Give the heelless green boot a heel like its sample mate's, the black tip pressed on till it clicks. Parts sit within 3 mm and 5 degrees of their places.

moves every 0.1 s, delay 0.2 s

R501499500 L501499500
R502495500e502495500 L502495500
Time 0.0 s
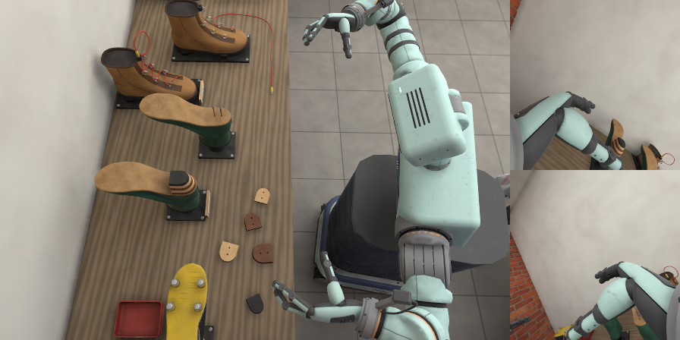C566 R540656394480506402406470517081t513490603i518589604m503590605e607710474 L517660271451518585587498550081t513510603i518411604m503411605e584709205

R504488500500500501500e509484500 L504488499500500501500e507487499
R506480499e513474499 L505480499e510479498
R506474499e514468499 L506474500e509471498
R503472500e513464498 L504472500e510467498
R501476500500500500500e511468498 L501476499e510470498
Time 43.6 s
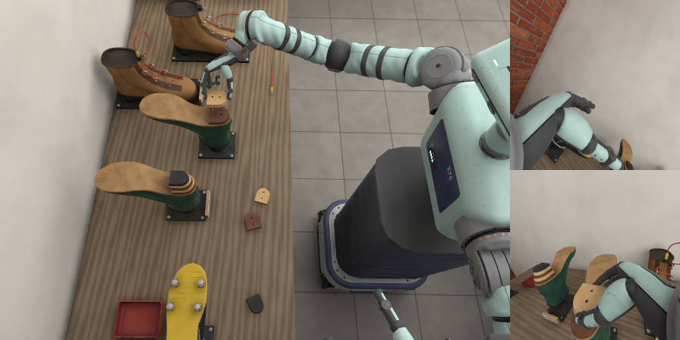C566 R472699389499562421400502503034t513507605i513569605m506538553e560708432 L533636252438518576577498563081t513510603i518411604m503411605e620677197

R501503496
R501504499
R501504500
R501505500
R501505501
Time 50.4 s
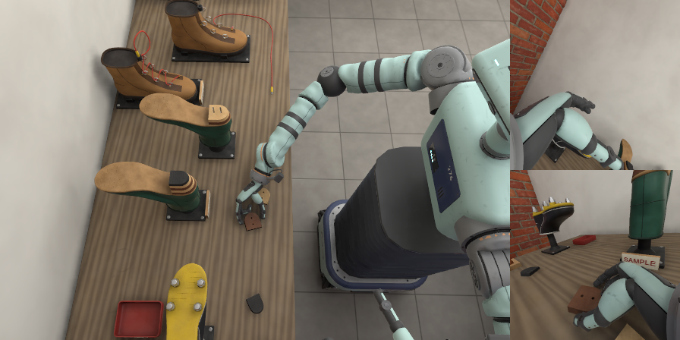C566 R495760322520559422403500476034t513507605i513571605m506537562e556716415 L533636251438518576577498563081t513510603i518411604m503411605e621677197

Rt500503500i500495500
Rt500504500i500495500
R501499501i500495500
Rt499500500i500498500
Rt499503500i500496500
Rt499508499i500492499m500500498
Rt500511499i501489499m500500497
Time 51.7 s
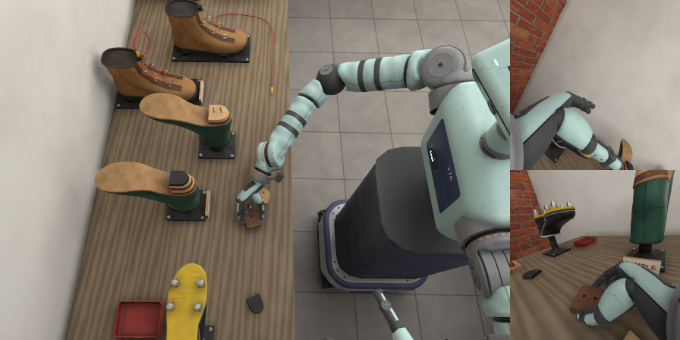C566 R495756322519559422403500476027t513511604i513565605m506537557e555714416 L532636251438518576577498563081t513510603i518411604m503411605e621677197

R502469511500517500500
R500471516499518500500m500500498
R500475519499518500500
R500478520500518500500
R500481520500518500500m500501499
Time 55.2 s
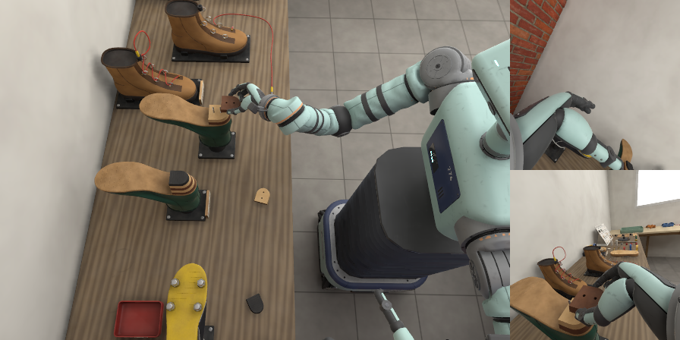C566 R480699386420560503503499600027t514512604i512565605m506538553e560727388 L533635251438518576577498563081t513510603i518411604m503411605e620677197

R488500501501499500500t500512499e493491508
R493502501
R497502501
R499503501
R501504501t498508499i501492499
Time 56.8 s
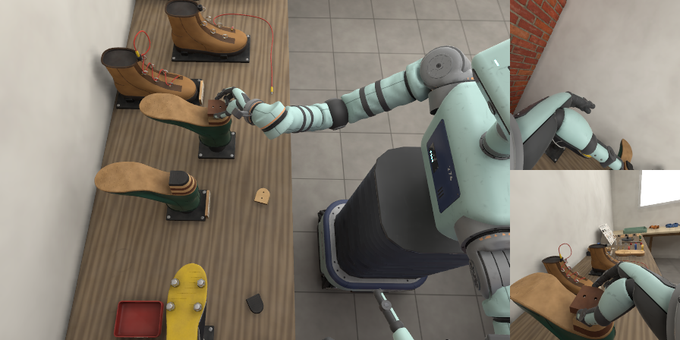C566 R472704386420560503501498600027t513512604i512565605m506538553e558724392 L533636251438518576577498563081t513510603i518411604m503411605e621677197

R501504501t500501500i500498500m500500501
Rt499500500i499500500m500500499
Rt500499500i500501500m500500499
R501499501t500498500i500502500
Rt500498500i500502500
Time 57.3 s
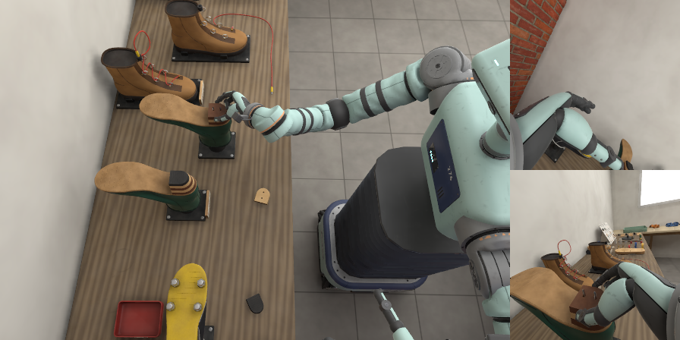C566 R472708386420560503501497600029t513511605i512567606m506538554e559726393 L533636251438518576577498563081t513510603i518411604m503411605e621677197

Rt500496500i500504500
R504497501t500498500m500499503
R515488501m500499506
R527481500500499500500m500499506e506507495
R532485496500493500500m500500505e511512501
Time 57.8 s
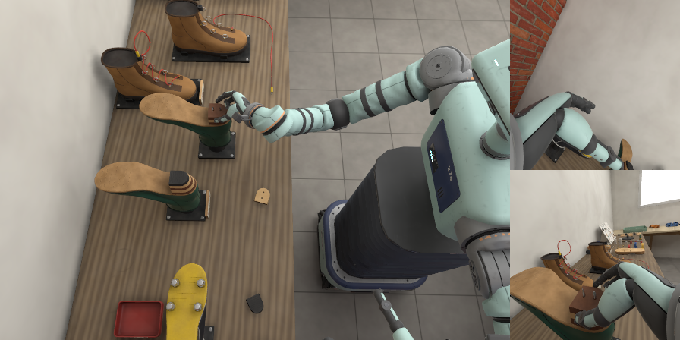C566 R472708386420560503501497600034t513507605i512571606m506537553e559726393 L533636251438518576577498563081t513510603i518411604m503411605e621677197

R532495493500487500500t500499500m500500505e517517508
R526509491500484500500e520518515
R519519490499482499500e521517522
R515522489499482499500e521514527
R514521489500482499500
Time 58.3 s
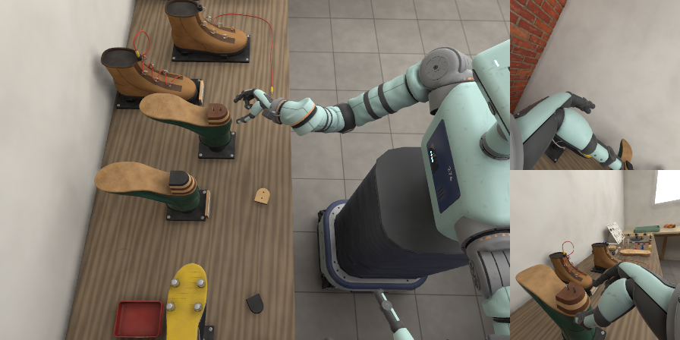C566 R488705382420559489484497599034t513507605i512571606m506536562e567734395 L533635251438518576577498563081t513510603i518411604m503411605e620677197

R514520489500481499500
R514520489499481499500
R514520490499482500500e518500535
R513520490500482500500
R512519490500481499500
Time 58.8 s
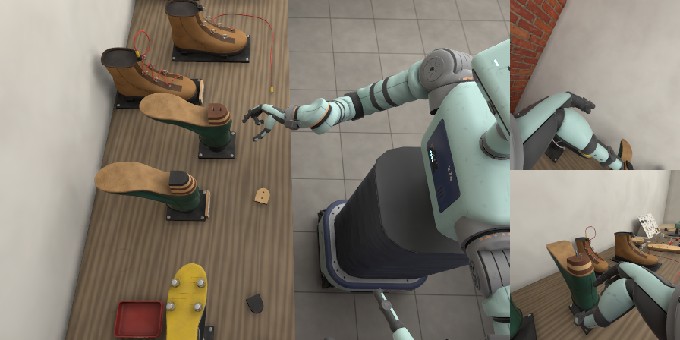C566 R495717375430561462451498587035t513507605i512572606m506536563e579739411 L533635251438518576577498563081t513510603i518411604m503411605e620677197

R512519490499481499500
R512520490499482499500
R511521489500482499500e511489528
R510522488500481500500e508487526
R509523488500481500500e506488521
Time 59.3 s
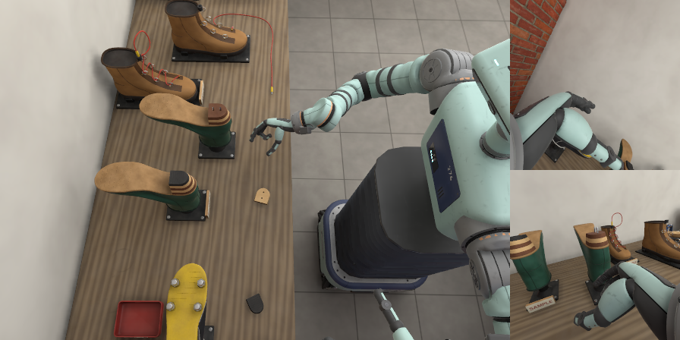C566 R503730367450561439422499563035t513507605i512572606m506536563e589735431 L533635252438518576577498563081t513510603i518411604m503411605e620677197

R508525487500482499500e502489516
R506525485499483499500e498490511
R502524486500487500500
R499520489500491500500
R499511494
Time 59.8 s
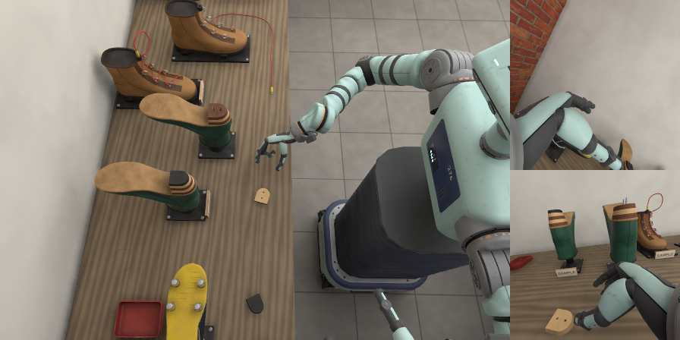C566 R508743359472561426407500536035t513507605i512572606m506536563e590731438 L533635252438518576577498563081t513510603i518411604m503411605e620677197

hold
hold
R501498500
R500499499
R498505492
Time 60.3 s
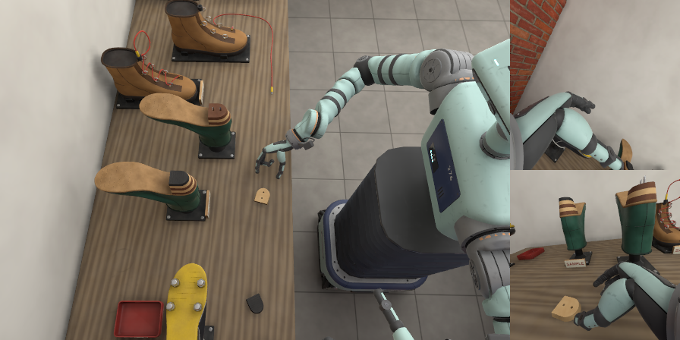C566 R507749356478561424404500528035t513507605i512572606m506536563e589731438 L533635252438518576577498563081t513510603i518411604m503411605e620677197

R497511484
R496515481
R496515481
R496513483
R497511486t500502500
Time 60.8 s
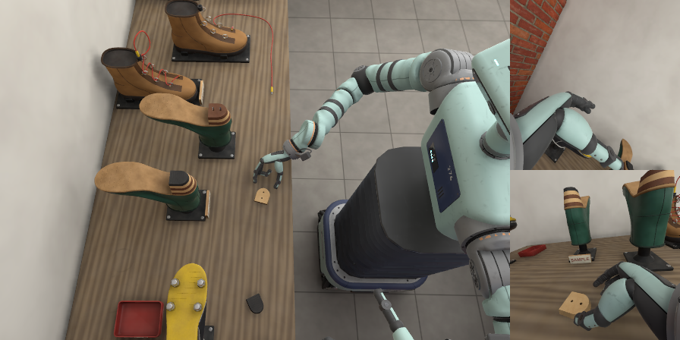C566 R505755349478561424404500528035t513507605i512572606m506536563e588735431 L533636252438518576577498563081t513510603i518411604m503411605e620677197

R498508491t500505500i500498500
R499504494
R500501497t500504500
Rt500504500i500497500
Rt500504500
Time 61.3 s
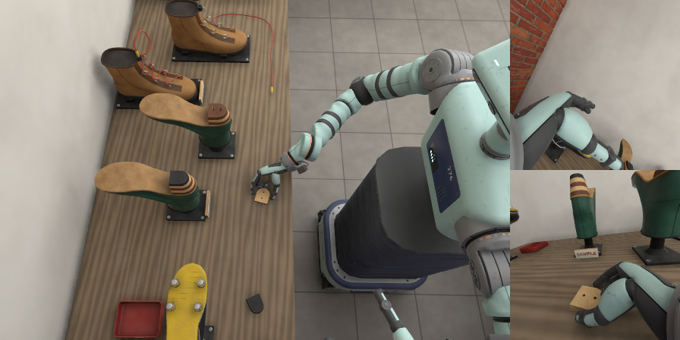C566 R504760342478561424404500528031t513510605i512571606m506536563e586739423 L533635252438518576577498563081t513510603i518411604m503411605e620677197

hold
Rt499504500i500497500
Rt499504500i500496500
hold
Rt499504500
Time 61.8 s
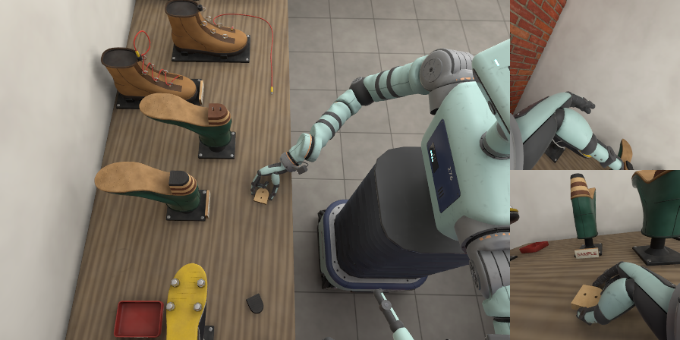C566 R504760342477561424404500528025t513515605i513568606m506536563e586739423 L533636251438518576577498563081t513510603i518411604m503411605e620677197

Rt499501500i500499500
Rt499505499i500495499m500500499
Rt500508498i501491499m500500497
Rt500511498i501489499
Rt500510498m500500497
R501496502i500490499m500500497
R500491502t500510498i500489498
R500483501t500507499i500493499m500500497e494495504
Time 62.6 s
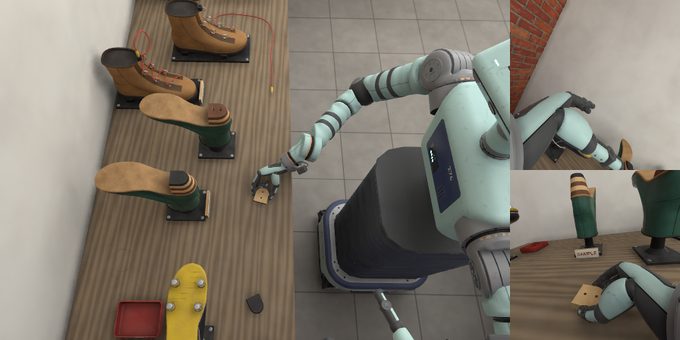C566 R504760342478561424404500528022t514517604i513567606m506536560e586739423 L533636251438518576577498563081t513510603i518411604m503411605e620677197

R501476501500503500500t500504499i500495499e495496501
R500469503500509500500m500500498e499503492
R500464506500514500500e502509484
R499464510500517501500t500507499i501494500e502511479
R497467514500519501500t500508499i501493500m500501499e501510477
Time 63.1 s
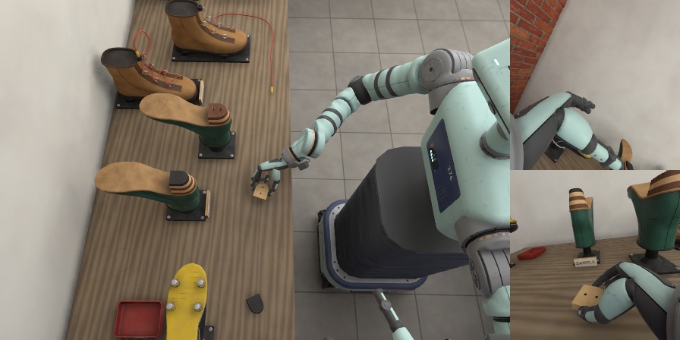C566 R503750343473562426406500534023t513516604i512567605m506537556e585738423 L533635252438518576577498563081t513510603i518411604m503411605e621677197

R496470517500519500500t500509499i501492500
R495472519500518500500t501510499i501490499m500501498
R494474519500518500500t501510498i501489498
R494476519500519500500t501511498m500500498
R494477520500519501500e491499477
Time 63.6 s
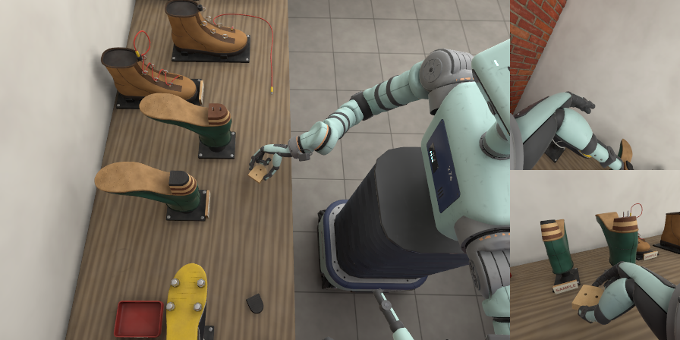C566 R500733351450561439423500564023t513517604i513567606m506538555e585743410 L533635251438518576577498563081t513510603i518411604m503411605e620677197

R494477520500519501500e485494485
R493476520500519500500e484493481
R493476520500518500500e486494475
R493477520501518500500e486493474
R493477520501519500500e485490475
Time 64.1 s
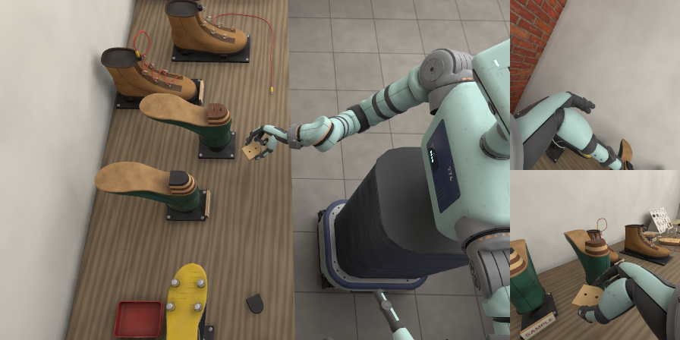C566 R496720363432561460450501587022t513517604i513566605m506538553e580742398 L533635252438518576577498563081t513510603i518411604m503411605e620677197

R493475521500519501500
R492475522500518501500
R491476524501518500500
R490476525501517500500
R492479523500512500500
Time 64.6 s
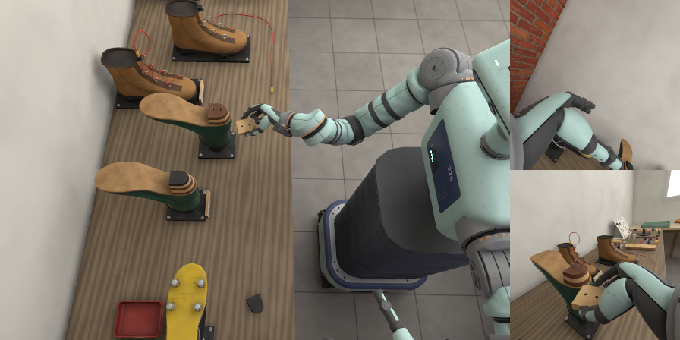C566 R491706376422561488486500599022t513517604i513566605m506538553e570735383 L533636251438518576577498563081t513510603i518411604m503411605e620677197

R494484519500507500500
R497491511t501510498i500491499
Rt501506499i500495500
R501498501500501501500t501505499i500496500m500500501
Rm500500502
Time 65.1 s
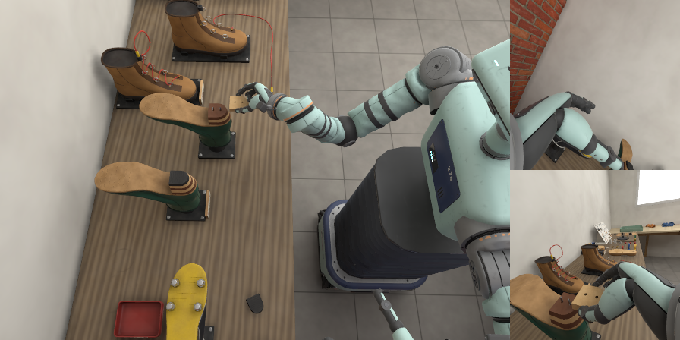C566 R487699386421562501501500600022t513517604i513566605m506538553e564730381 L532636252438518576577498563081t513510603i518411604m503411605e620677197

Rm500500503
R499499501
R489499501501500500500
R478499500
R475499500500499500500i501494499
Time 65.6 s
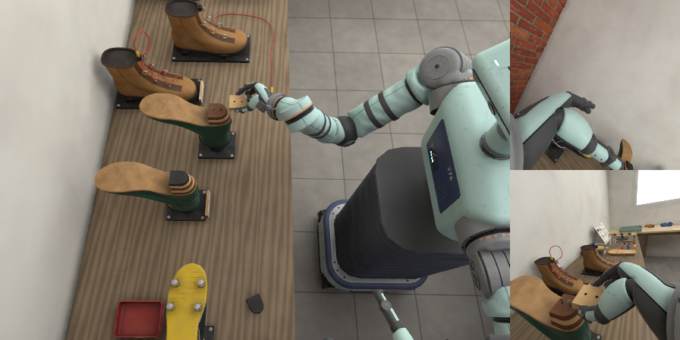C566 R486699386421561502502500600023t514517604i512567605m506537556e563729382 L533636251438518576577498563081t513510603i518411604m503411605e620677197

R478499500500499500500t500506499i501493499
R483499500501499500500t500508499i501492499m500500499
R488500501t500509499i501491500m500500498
R493502501t500508499i500492500e495496506
R496503500t500505500i500495500
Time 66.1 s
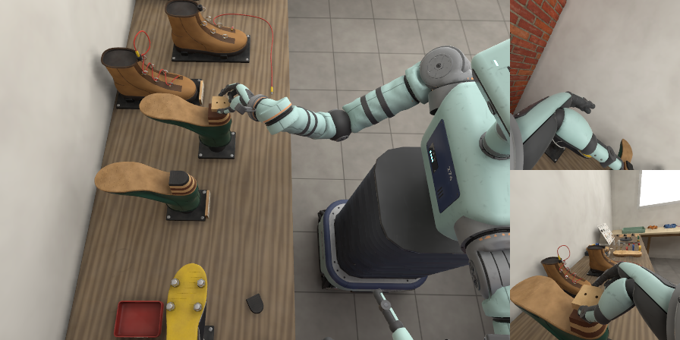C566 R474699385421562502502498600023t513517604i513567605m506538556e558724383 L532636251438518576577498563081t513510603i518411604m503411605e620677197

R499503501m500500501
R501504501t500505499
R501505501
R501505501
hold
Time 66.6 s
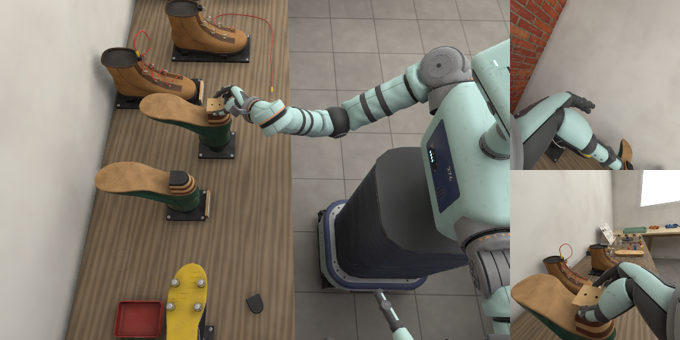C566 R472702385421562502501498600023t513517605i512567606m506538555e558724385 L533636251438518576577498563081t513510603i518411604m503411605e620677197

hold
hold
R501503501
R501507501t500504500i500496500m500500501
R501505501t500501500i500499500
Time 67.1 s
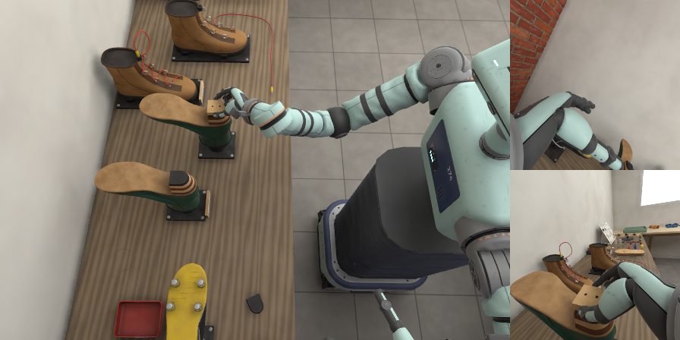C566 R472703385421562502501498600023t513517604i512567606m506538555e558724386 L533636251438518576577498563081t513510603i518411604m503411605e620677197

R501501501t500499500i500501500m500500499
Rt500499500i500501500m500500499
Rt500498500i500502500
Rt500497500i500503500
hold
Rt500495500i500501500m500499503
Ri500499500m500499505 Li499500500m500506500
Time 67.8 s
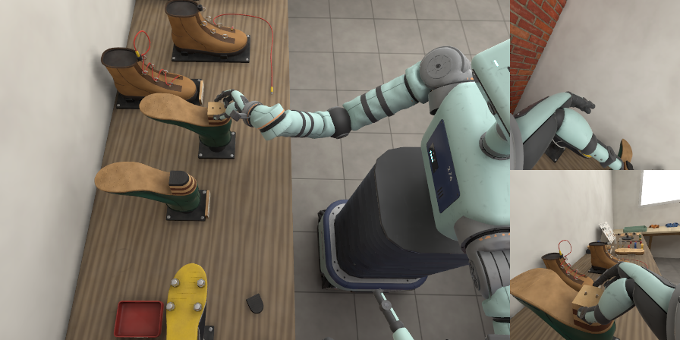C566 R472706385421562502501498600027t513514605i512570606m506538555e559726386 L533636251438518576577498563081t513510603i518411604m503411605e620677197

Rm500500505 Li498500500m500528495
Rm500500504 Li496500500m501547477
Rm500500503 Li496500500m502545463
Lm502526465
Lm502509479
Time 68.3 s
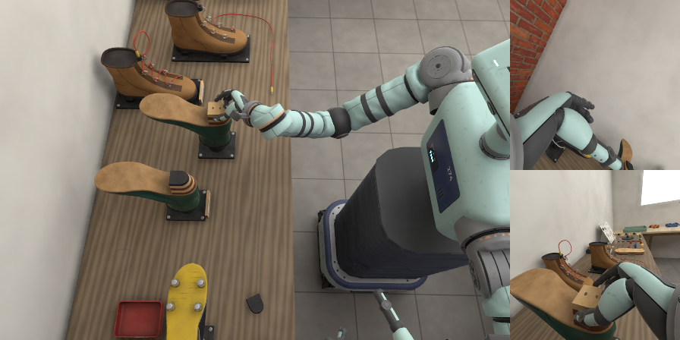C566 R472706385421562502501498600031t513510605i512570606m506537561e559726386 L533636251438518576577498563065t513510603i514411604m503455586e620677197

hold
Lm500501495
R503497501
R515489500
R526480502500499500500
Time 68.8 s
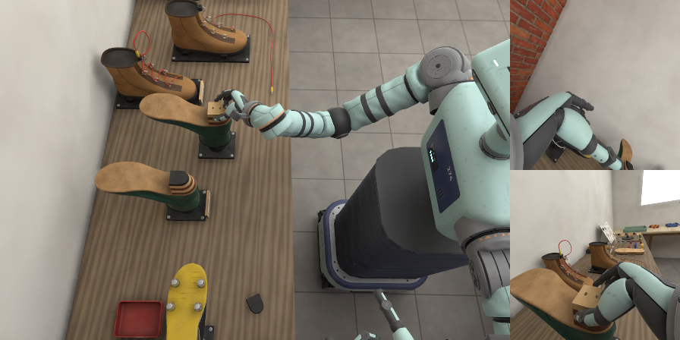C566 R472706385421562502501498600031t513510605i512570606m506537562e559726386 L533636251438518576577498563060t513511603i513412604m505464564e620677197

R528477515500495500500e506506506
R525480530500491500500t500496500i501503500e505508521
R517488544499487499500t500494500i501505500e506508534
R508495552499485499500e508506549
R504496555500484500500e511503556
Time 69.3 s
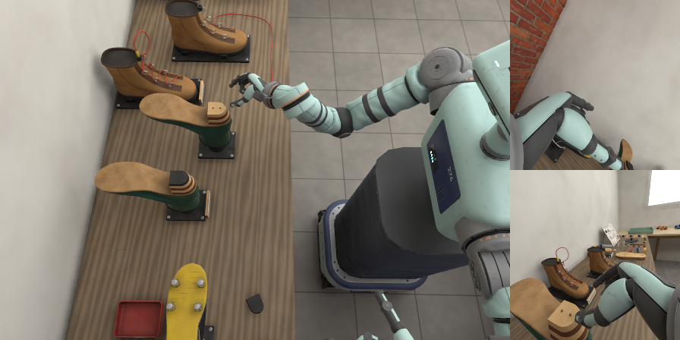C566 R484697393422562493490499600033t513508605i513571606m506537562e562729389 L533636251438518576577498563060t513511603i513412604m505464562e620677197

R504496554500484500500e514500553
R505496553499484500500e516497549
R506496551499485500500e517495545
R505496543500489501500e514494536
R503497533500492501500
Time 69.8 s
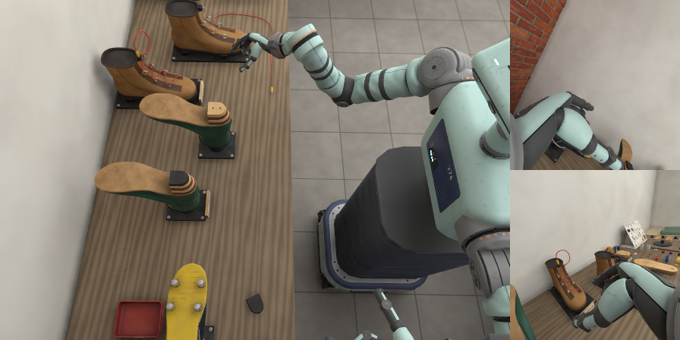C566 R486695422428562469460500592039t513504605i513575606m506537562e569730416 L533635252438518576577498563060t513511603i513412604m505464562e621677197

R502498518
hold
hold
hold
hold
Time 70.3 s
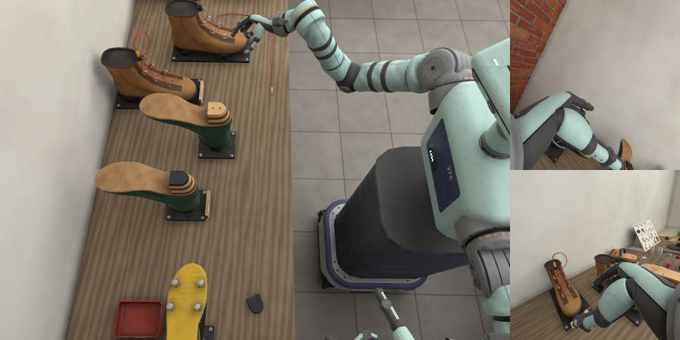C566 R487695434431562462451499587039t513504605i513575606m506537562e574728428 L533635252438518576577498563060t513511603i513412604m505464562e620677197

hold
L501499501
L497500499
L491503496501499500500
L484506494503497501500e494502499
L477510491503497501500e491504499
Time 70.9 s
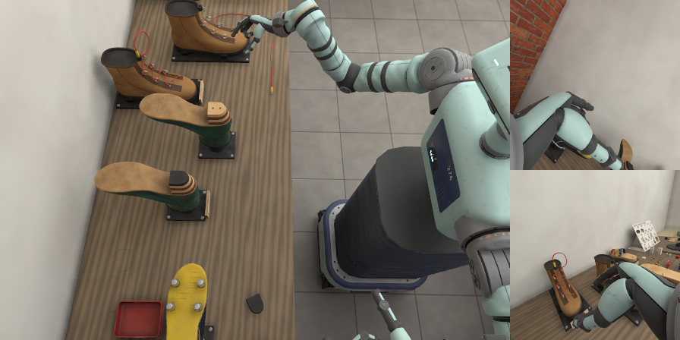C566 R487695433431562462452499588039t513504605i513575606m506537562e574728428 L531636251438518576577498563060t513511603i513412604m505464562e620677197

Re499501500 L471515489503496501500e489504500
Re500500500 L467520489502496501500e487504500
R501498501 L464526490501496501500e487505501
L463534491499496501500e486505501
L463541493497497500500e485504501
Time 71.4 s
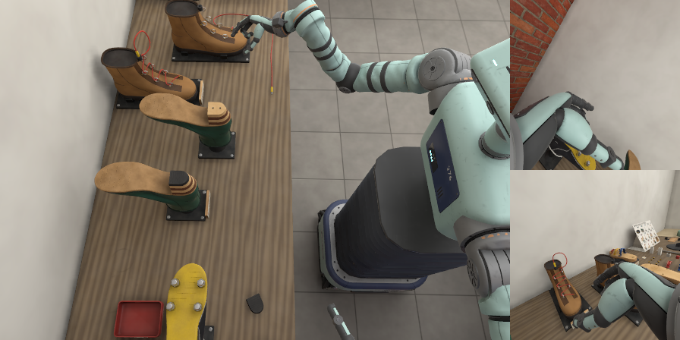C566 R487695433431562462452499588039t513504605i513575606m506537562e574728428 L515645246433513573573495568060t513511603i513412604m505464562e615679197

L464548495495498500500e483503502
L467554498493500499500e483505502
L473559502490503498500e485504502
L479564506488505498500e485502502
L487567508488507497500e487503502
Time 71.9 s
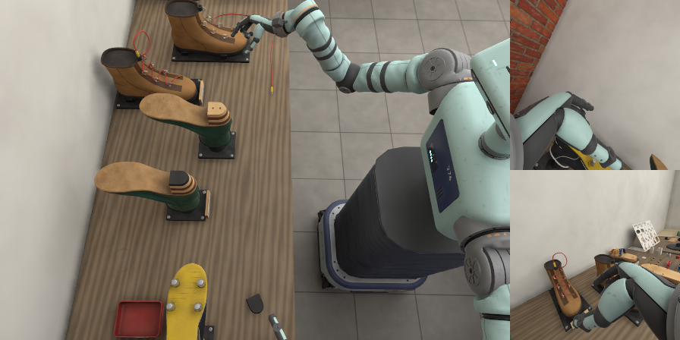C566 R487695434431562462452500588039t513504605i513575606m506537562e574728428 L493676243433522571573503569060t513511603i513412604m505464562e605682198

L495575507488507494500e489506502
L504580505488507491500e491505502
L512580504488508490500e492505502
L518574504489509489500e493505502
L522565504491509489500e494504502
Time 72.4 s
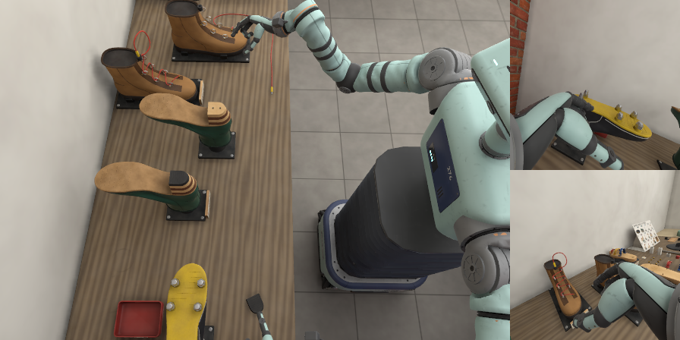C566 R487695434431562462452499588039t513504605i513575606m506537562e574728428 L491715247445542572581508558060t513511603i513412604m505464562e601685199

L523554504493508491500e494503502
L521541503494507493500
L516528502496505494500
L509514501498503496500
L504504501
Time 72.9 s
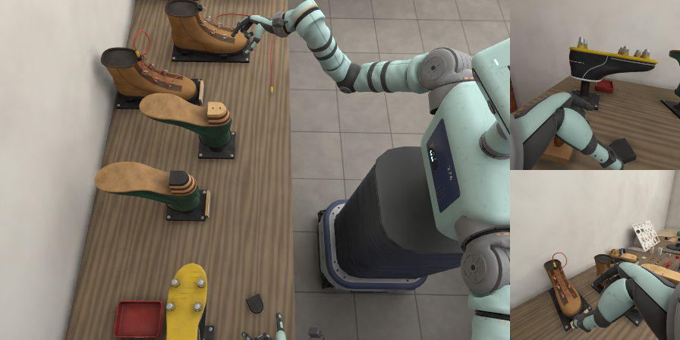C566 R487695434431562462452499588039t513504605i513575606m506537562e574728428 L503748249465560572590501543060t513511603i513412604m505464562e599689200

hold
L501498500499500500500
hold
L501499501t500498501i500503501
L500501504t500492501i500508501
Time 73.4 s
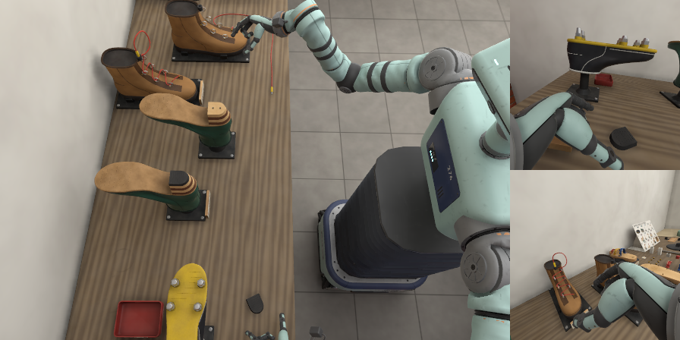C566 R487695434431562462452499588039t513504605i513575606m506537562e574728428 L503750249467562571591500542060t513511603i513412604m505464562e598689200

L498504507t500489501i500512501
L497505509t500488501i500511500
L497506510
L497507510t500494499i500505499
L496507510t500496498
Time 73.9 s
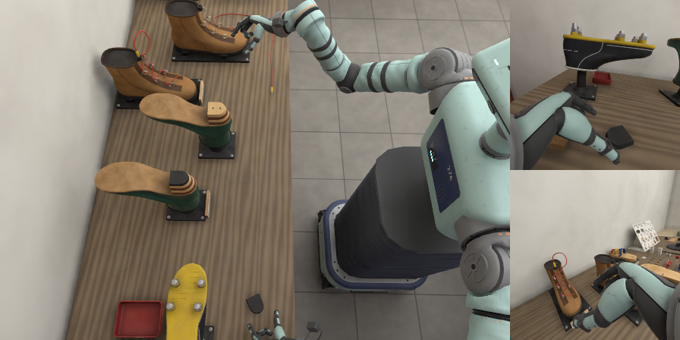C566 R487695434431562462452499588039t513504605i513575606m506537562e574728428 L502752252467562571591500542042t513499606i513426606m505464562e597691201

L496507510t500502500i500501500
L497506509t500498500i500507500m500500499
L497505508i500501500m500499500
L498505507t500498500
L499505507t500497500m500500501
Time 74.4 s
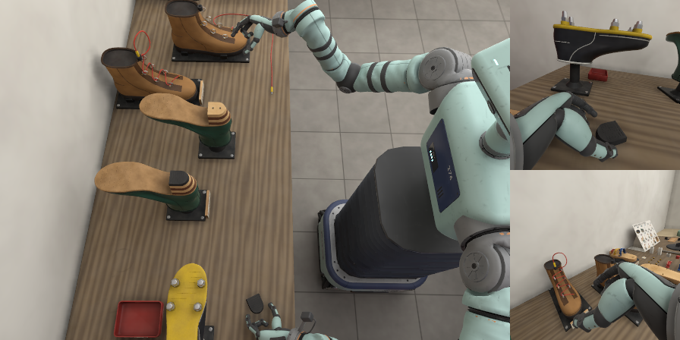C566 R487695434431562462452499588039t513504605i513575606m506537562e574728428 L499757257467562571591500542034t513494605i513432606m505464562e593698204

L499504506t500499500i500502500
L498502505t500495500i500507500m500500498
L499501504t500498500i500502500m500500499
L500501503t500497500i500505500
L500501502t500496500i500505500m500500501
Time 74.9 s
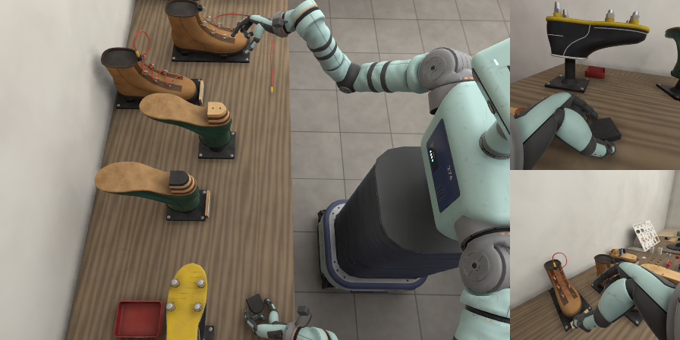C566 R487695434431562462452499588039t513504605i513575606m506537562e574728428 L498760260467562571591500542029t513491605i513435606m505463561e591701206

hold
Li500506500
Lt498496500i499506500
Lt498495500i499506500
Lt499499499i500502499
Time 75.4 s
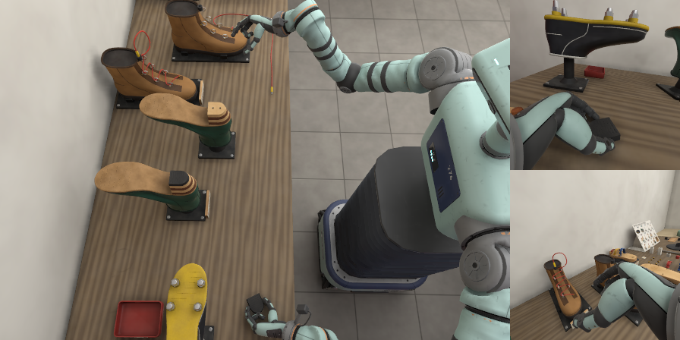C566 R487695434431562462452499588039t513504605i513575606m506537562e574728428 L498760261467562571591500542024t514488605i513439606m505463562e591701206

Lt499495499i500506498m500500499
Lt500491498i501511497m500500497
Lt500489498i501512497
Lm500500497
L501497501t500489498i501512497m500500497
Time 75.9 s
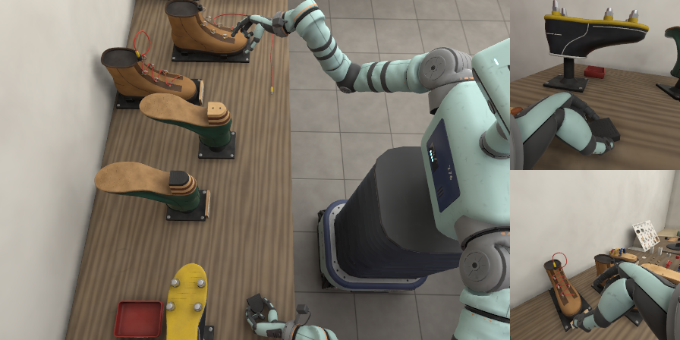C566 R487695434431562462452500588039t513504605i513575606m506537562e574728428 L498760261467562571591500542022t514487604i513441605m505463560e591701206

L501492502
L501483502t500491499i501510498m500500497
L502476505t500494500i501506499
L502477521t500495500i501505500m500500498
L502483537i501506499
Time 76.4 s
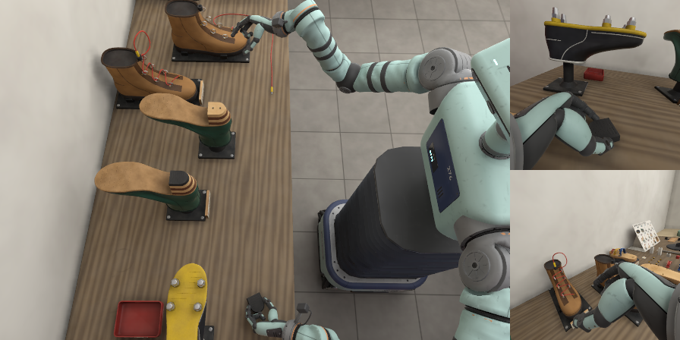C566 R487695433431562462452499588039t513504605i513575606m506537562e574728428 L498756261467562571590500543022t514487604i513442605m505463556e590698205

L503491547i500505499e480509511
L503496550e478516515
L503498551m500500501e478522519
L503499551e478524522
L504498550
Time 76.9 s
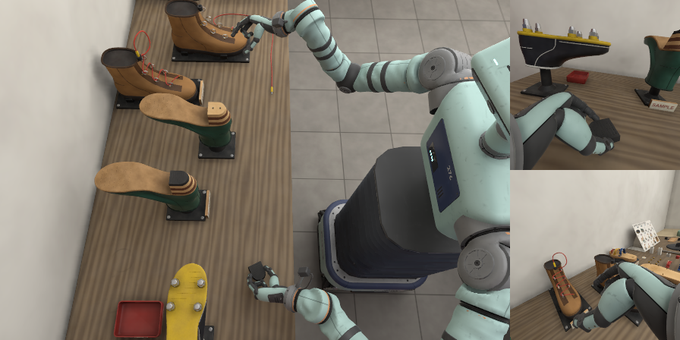C566 R487695434431562462452500588039t513504605i513575606m506537562e574728428 L499750284467562571590500543023t513487605i513441605m505463555e582700209

L504498550
L503498551
L503498551
L503499550
L503498550
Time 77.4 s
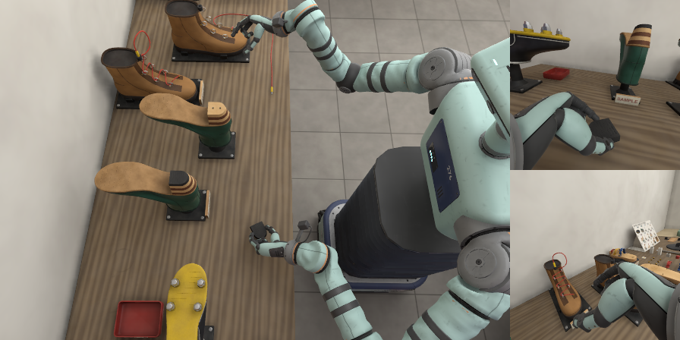C566 R487695434431562462452499588039t513504605i513575606m506537562e574728428 L500750313467562571591500542023t513487605i512441605m505463556e571714224

L503498549
L504499549
L504498550e488511546
L503498550t500493499i501507499e493511549
L503498549t500491499i501508498m500500499e500513551
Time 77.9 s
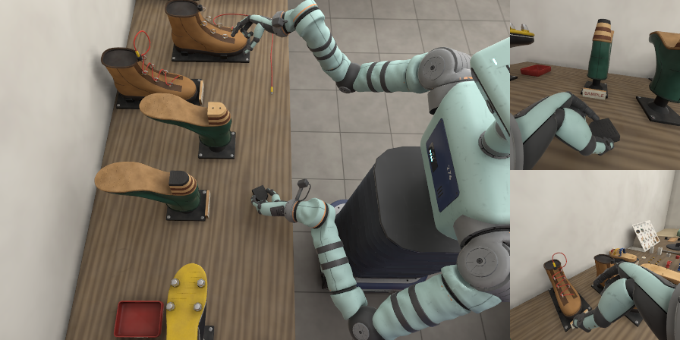C566 R487695434431562462452500588039t513504605i513575606m506537562e574728428 L502750341467562571591500542023t513487605i512441605m505463556e564727248

L504498549t500490499i502510498m500499498e499508550
L504498549t500490499e496500548
L503500548t500488498i501511497m500499498e497495547
L502504546e499492546
L503509541e500491541
